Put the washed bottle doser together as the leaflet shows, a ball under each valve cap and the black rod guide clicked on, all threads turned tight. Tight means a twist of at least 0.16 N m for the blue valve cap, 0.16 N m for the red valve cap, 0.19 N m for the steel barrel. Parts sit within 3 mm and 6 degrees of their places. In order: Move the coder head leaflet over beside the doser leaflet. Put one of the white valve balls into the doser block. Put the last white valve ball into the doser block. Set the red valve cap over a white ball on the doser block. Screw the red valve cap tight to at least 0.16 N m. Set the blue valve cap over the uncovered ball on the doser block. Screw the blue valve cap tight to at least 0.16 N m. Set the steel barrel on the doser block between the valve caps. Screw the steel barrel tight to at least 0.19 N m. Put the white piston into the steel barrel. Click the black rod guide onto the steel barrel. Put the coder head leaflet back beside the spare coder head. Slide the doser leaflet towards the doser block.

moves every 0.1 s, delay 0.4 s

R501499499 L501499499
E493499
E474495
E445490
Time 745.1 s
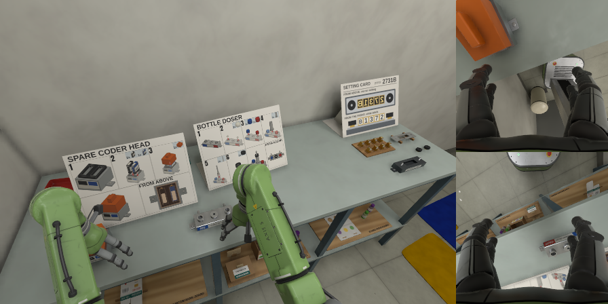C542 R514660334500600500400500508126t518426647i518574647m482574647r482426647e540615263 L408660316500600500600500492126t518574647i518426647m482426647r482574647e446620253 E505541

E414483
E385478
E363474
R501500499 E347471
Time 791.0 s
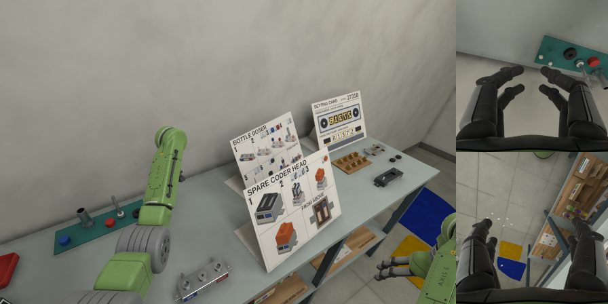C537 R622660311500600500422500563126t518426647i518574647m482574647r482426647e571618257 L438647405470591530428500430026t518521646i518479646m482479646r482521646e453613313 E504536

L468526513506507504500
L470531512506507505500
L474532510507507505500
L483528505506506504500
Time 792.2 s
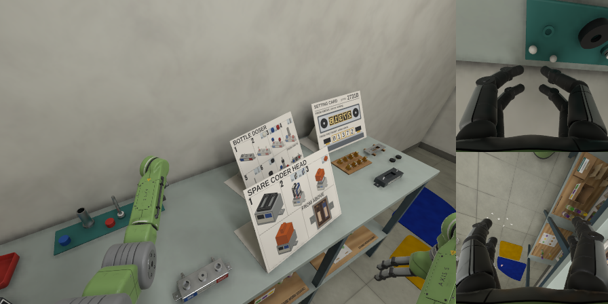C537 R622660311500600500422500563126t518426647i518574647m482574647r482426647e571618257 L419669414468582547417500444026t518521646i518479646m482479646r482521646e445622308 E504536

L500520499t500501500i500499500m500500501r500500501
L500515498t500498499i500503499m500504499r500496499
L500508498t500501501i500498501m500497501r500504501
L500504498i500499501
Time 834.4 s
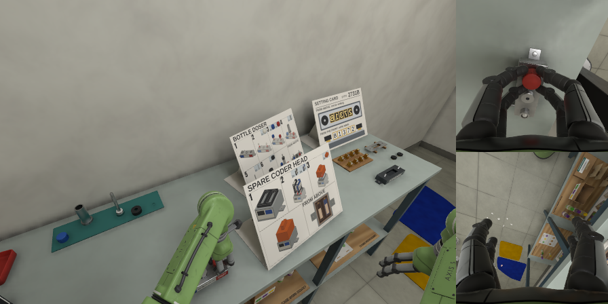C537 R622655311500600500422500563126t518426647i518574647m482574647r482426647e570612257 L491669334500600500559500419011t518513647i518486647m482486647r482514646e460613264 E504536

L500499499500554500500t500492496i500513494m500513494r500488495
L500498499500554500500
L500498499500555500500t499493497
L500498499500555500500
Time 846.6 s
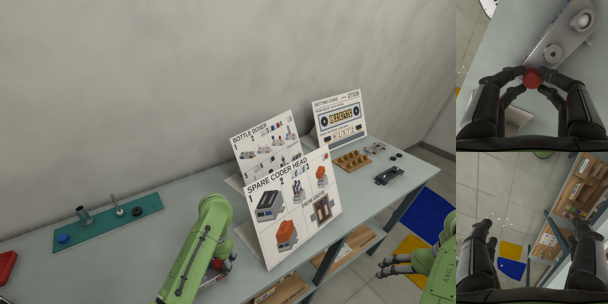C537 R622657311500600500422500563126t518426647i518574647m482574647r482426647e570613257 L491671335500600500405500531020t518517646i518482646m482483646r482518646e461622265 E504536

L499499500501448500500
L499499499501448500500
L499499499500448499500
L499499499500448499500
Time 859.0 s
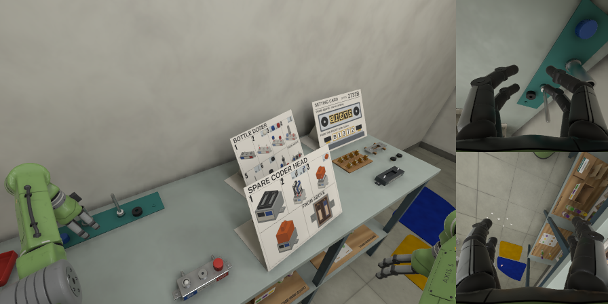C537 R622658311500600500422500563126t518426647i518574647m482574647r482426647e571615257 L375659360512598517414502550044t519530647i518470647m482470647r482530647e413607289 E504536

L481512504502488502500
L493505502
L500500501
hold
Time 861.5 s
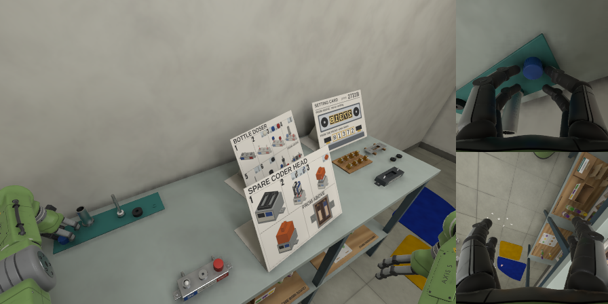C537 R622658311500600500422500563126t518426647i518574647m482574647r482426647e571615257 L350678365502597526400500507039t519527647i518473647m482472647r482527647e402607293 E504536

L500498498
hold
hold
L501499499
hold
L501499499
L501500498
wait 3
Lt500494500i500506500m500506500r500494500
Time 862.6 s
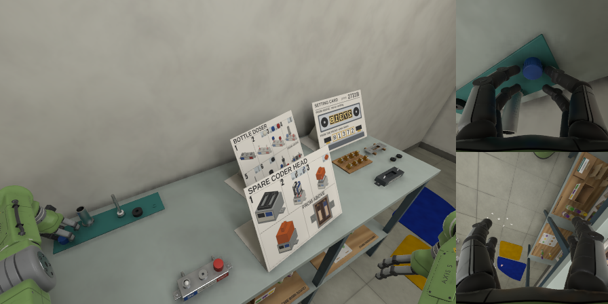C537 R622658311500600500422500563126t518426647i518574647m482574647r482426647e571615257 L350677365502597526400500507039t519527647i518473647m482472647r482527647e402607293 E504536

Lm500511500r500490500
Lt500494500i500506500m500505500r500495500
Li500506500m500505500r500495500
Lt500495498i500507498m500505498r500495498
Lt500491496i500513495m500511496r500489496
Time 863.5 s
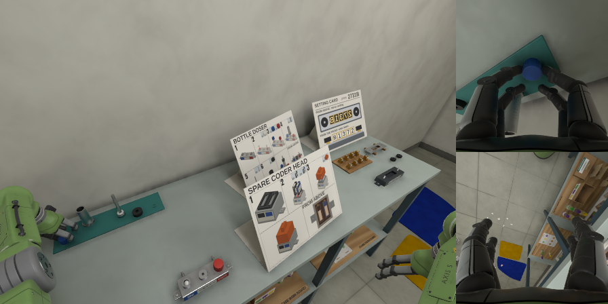C537 R622658311500600500422500563126t518426647i518574647m482574647r482426647e571615257 L350678365502597526400500507028t519522647i518478647m482482646r482518646e402607293 E504536

Li500518494
hold
hold
L506487500
L514475500
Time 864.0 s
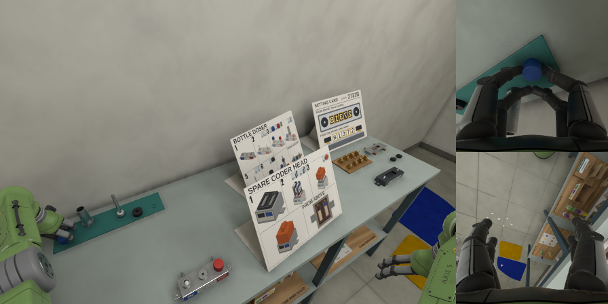C537 R622658311500600500422500563126t518426647i518574647m482574647r482426647e571615257 L350678365502597526400500507026t519521647i518479647m482493642r482507642e402607293 E504536

L529474500
L543478500
L550483499
L552486497
L552488495
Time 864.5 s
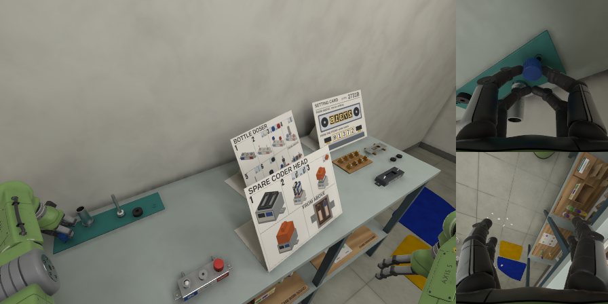C537 R623658311500600500422500563126t518426647i518574647m482574647r482426647e571615257 L354671365502597526400500507026t519521647i518479647m482493642r482507642e405608292 E504536

L552489493
L552491492
L552491490
L551492488
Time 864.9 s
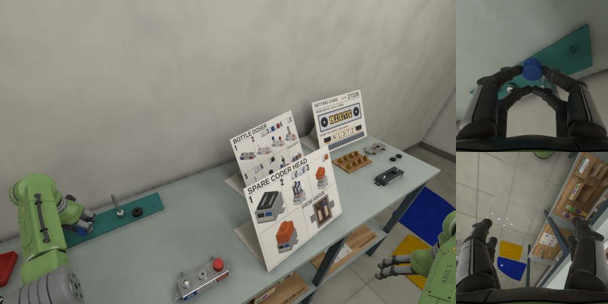C537 R622658311500600500422500563126t518426647i518574647m482574647r482426647e571615257 L378664364501596526400499507026t519521647i518479647m482493642r482507642e421614285 E504536

L550493486
L550494485
L550494484
L549495481e519508478
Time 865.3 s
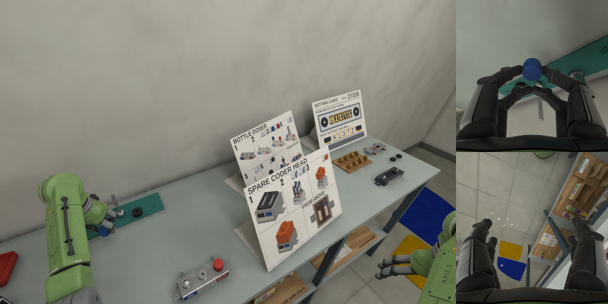C537 R622658311500600500422500563126t518426647i518574647m482574647r482426647e571615257 L397660361501596526400499507026t519521647i518479647m482493642r482507642e430617279 E504536

Re501501501 L548496480e517514480
L548497478
L548497477
L547499475
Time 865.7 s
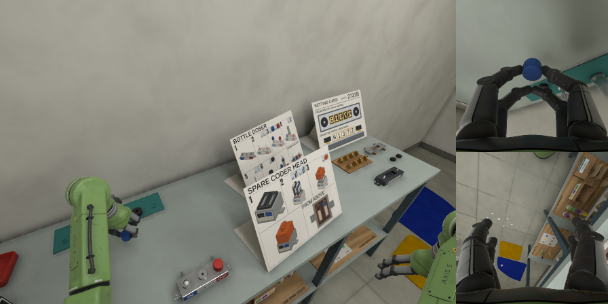C537 R622658311500600500422500563126t518426647i518574647m482574647r482426647e571615257 L421656354501596527400499507026t519521647i518479647m482493642r482507642e443619267 E504536

L546501473
L544502472
L543504470
L541507469
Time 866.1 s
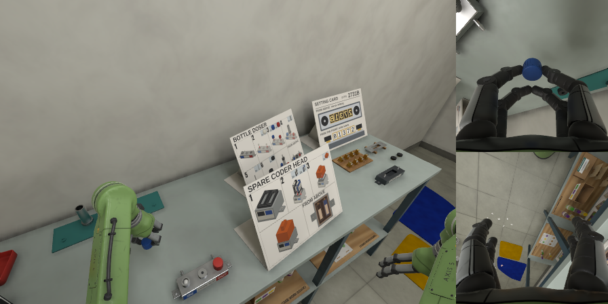C537 R622656311500600500422500563126t518426647i518574647m482574647r482426647e571613257 L442654344501596526400499507026t519521647i518479647m482493642r482507642e449621256 E504536

L537511469
L527516476
L515519485
L506513493
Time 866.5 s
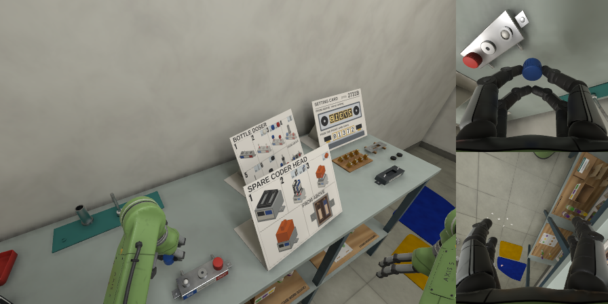C537 R622656311500600500422500563126t518426647i518574647m482574647r482426647e570613257 L458655334501596527400499507026t519521647i518479647m482493642r482507642e451621246 E504536

hold
hold
hold
hold
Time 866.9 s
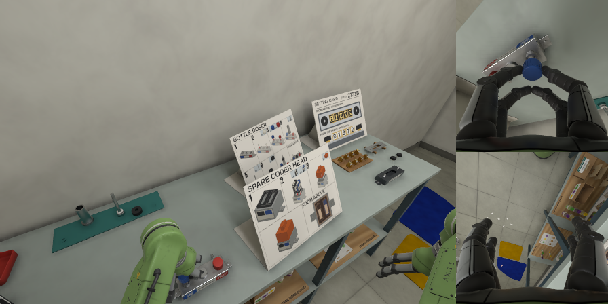C537 R622656311500600500422500563126t518426647i518574647m482574647r482426647e571613258 L468662325501597526400500507026t519521647i518479647m482493642r482507642e449623238 E504536

hold
L499500499
L498501499
hold
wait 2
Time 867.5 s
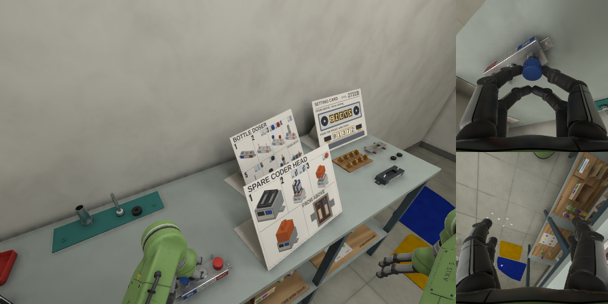C537 R622656311500600500422500563126t518426647i518574647m482574647r482426647e571613258 L468662325502597526400500507026t519521647i518479647m482493642r482507642e449623237 E504536

L500500499
L500503500
Re500499500 L500505500e500507501
Re500498500 L499505500e500509501
L499505499
L499504499
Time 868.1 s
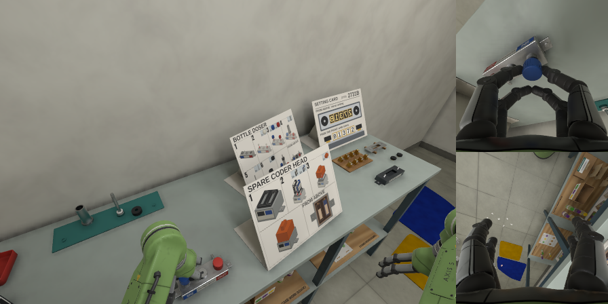C537 R622656311500600500422500563126t518426647i518574647m482574647r482426647e571613258 L468663325502597526400500507026t519521647i518479647m482493642r482507642e449623237 E504536

L500505499
L500506499
L499506499
L499500499
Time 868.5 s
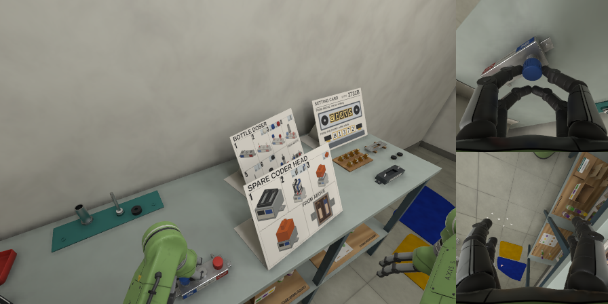C537 R622655311500600500422500563126t518426647i518574647m482574647r482426647e570612257 L468665325502597526400500507026t519521647i518479647m482493642r482507642e449625237 E504536

L499499499
hold
hold
hold
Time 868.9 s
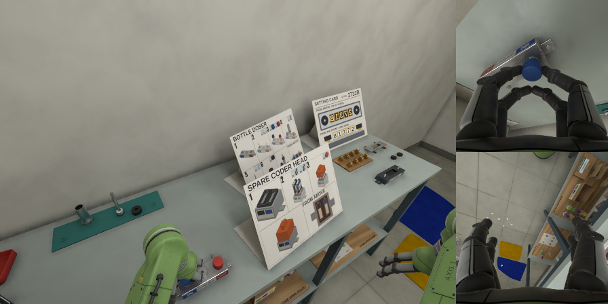C537 R622655311500600500422500563126t518426647i518574647m482574647r482426647e570612258 L468666326502597526400500507026t519520646i518479647m482493642r482507642e449625237 E504536

hold
hold
hold
L499501501
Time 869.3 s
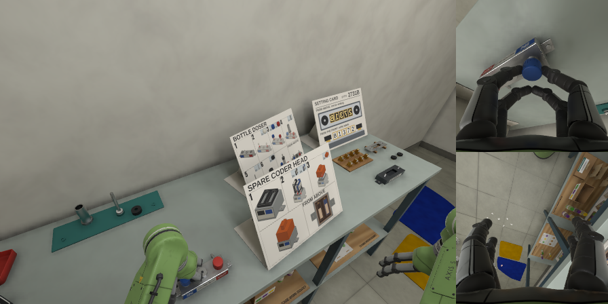C537 R622655311500600500422500563126t518426647i518574647m482574647r482426647e571612257 L468666325502597526400500507026t519521647i518479647m482493642r482507642e449625237 E504536

hold
L498501499
L498500498
L498500497
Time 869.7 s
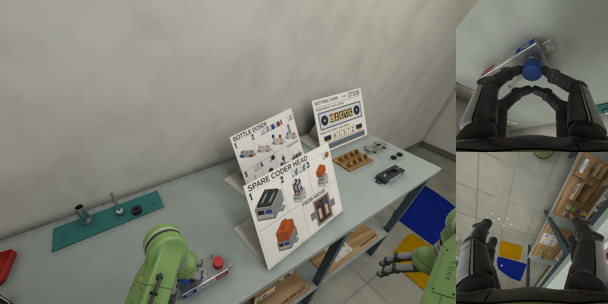C537 R622655311500600500422500563126t518426647i518574647m482574647r482426647e570612258 L468666325502597526400500507026t519521647i518479647m482493642r482507642e449625237 E504536

L500501497
L501502497
L501502498
L501502500
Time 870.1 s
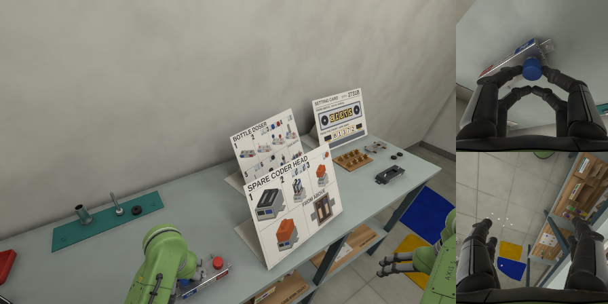C537 R622655311500600500422500563126t518426647i518574647m482574647r482426647e570612257 L468666325502597526400500507026t519521647i518479647m482493642r482507642e449626237 E504536

L501502501
L501502501
L500501500
L499501501
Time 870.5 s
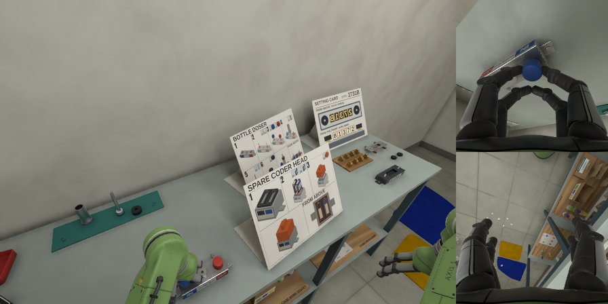C537 R622655311500600500422500563126t518426647i518574647m482574647r482426647e571612257 L468667325502597526400500507026t519521647i518479647m482493642r482507642e449626236 E504536

L499501500
L499501499
hold
hold
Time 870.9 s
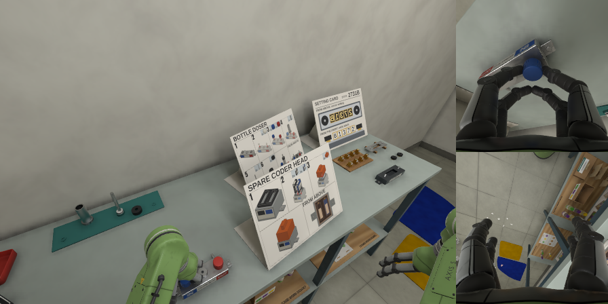C537 R622655311500600500422500563126t518426647i518574647m482574647r482426647e571612258 L469668326502597526400500507026t519521647i518480646m482493642r482507642e450626237 E504536

L499500499t500488496i500515495m500503500r500497500
Lt500495498i500507498m500501500r500499500
L500501499t500501500i500500501m500500499r500501500
Lt500501500i500499500m500499499
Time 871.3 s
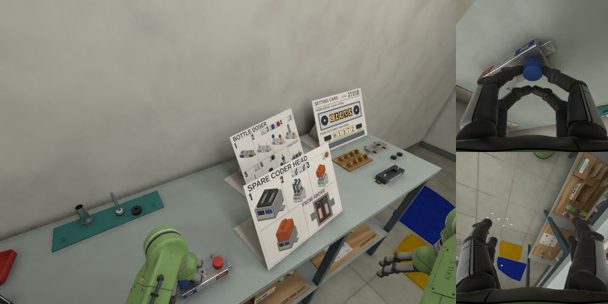C537 R622655311500600500422500563126t518426647i518574647m482574647r482426647e570612258 L468668326502597526400500507026t519521647i518479647m482493642r482507642e449626237 E504536

L499501499t500501500i500499500m500498500r500502500e500504500
Lt500502500i500498500m500497501r500502500
Lt500504500i500496500m500496501r500504500
Lt500504500i500495500m500488503r500512503
Lt500501500i500497500m500486504r500514504
Lm500488503r500512503
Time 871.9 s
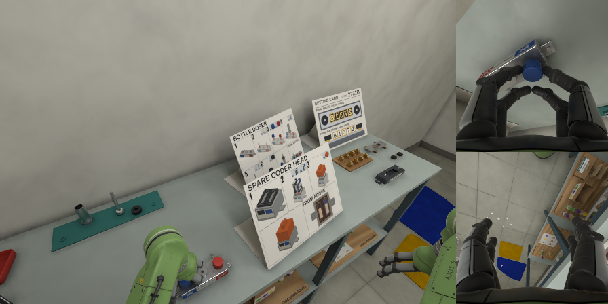C537 R622655311500600500422500563126t518426647i518574647m482574647r482426647e571611258 L468668325502597526400500507031t519524647i518477647m482492642r482508642e449626237 E504536

Lm500493502r500507502
Lm500496501r500504501
hold
hold
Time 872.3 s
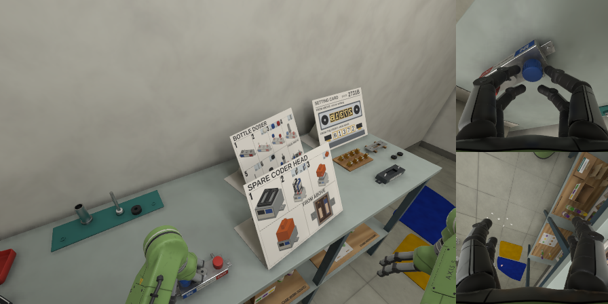C537 R622655311500600500422500563126t518426647i518574647m482574647r482426647e571611257 L468667325502597526400500507038t519527647i518473647m482480645r482520645e449626237 E504536

Lm500499500r500501500
L499501497495500500500e502500509
L499502494488500501500e505497519
L499502493484500501500e506495525
Re500500500 L499502492483500501500e506492526
Re500502500 L499501494488500501500e504493519
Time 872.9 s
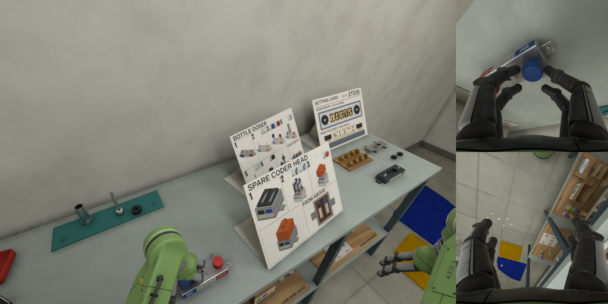C537 R622655311500600500422500563126t518426647i518574647m482574647r482426647e571611258 L468668325502597525400500507038t519527647i518473647m482474647r482526646e450626238 E504536

hold
L499499498499500500500
hold
Lt500498499i500502499m500501500r500499500
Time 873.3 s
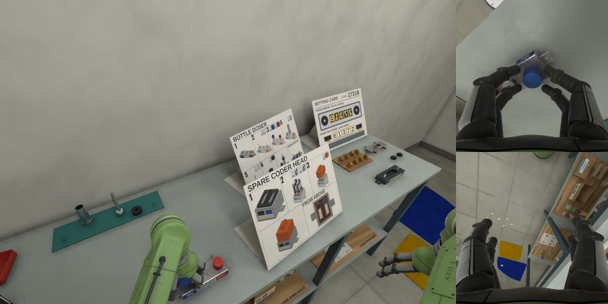C537 R622656311500600500422500563126t518426647i518574647m482574647r482426647e570613257 L468670322500600503400500507038t519527647i518473647m482474647r482526646e452625247 E504536

Lt500494499i500506499m500505500r500495500
hold
Lt500496500i500505500m500505500r500495500
L499498499500498500500t499500500i500501500m500501500r500499500
